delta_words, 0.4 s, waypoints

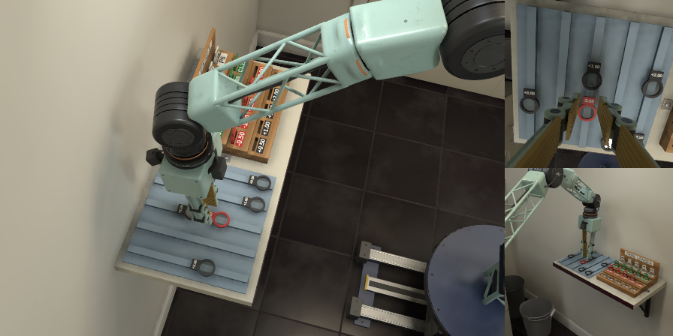R -34 1097 509, 12 99 -3, 25 0 97, 34. Base. Camera 1146, 5 87 49, 100 -6 0

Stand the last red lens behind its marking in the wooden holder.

R left 2 down 29 away 1 tipnear 1 tipright 1 B500500500
